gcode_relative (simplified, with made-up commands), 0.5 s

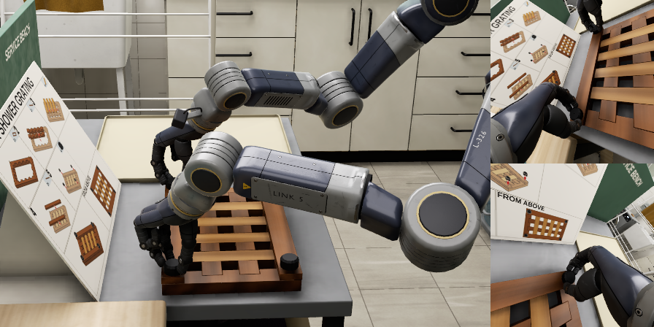R 600 -151 930, 0 1 -100, 78 -63 0, 23, tips 15 28 124, 24 66 125, 6 66 125, -10 41 57, -22 41 51. L 600 153 932, 0 1 -100, -64 77 1, 23, tips 16 -28 124, 24 -66 125, 6 -66 125, -10 -41 56, -22 -42 51. Base. Camera 580 1158 1545, -8 -91 -41, -100 8 2

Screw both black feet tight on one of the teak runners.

T1 G91 G1 X-0.8 Y0.1 Z0.0 A-0.5 B0.1 C-29.0 S28.2
T1 M100 (thumb) -1.1 -14.2 3.4
T1 M100 (index) 0.8 7.4 1.2
T1 M100 (middle) 0.2 9.1 2.4
T1 M100 (ring) 0.1 -1.3 1.2
T2 G91 G1 X0.7 Y0.2 Z-0.2 A0.0 B-0.2 C-28.8 S28.1
T2 M100 (thumb) -0.3 12.9 2.0
T2 M100 (index) 0.4 -8.3 1.0
T2 M100 (middle) 0.0 -7.2 1.2
T2 M100 (ring) -0.2 0.6 0.0
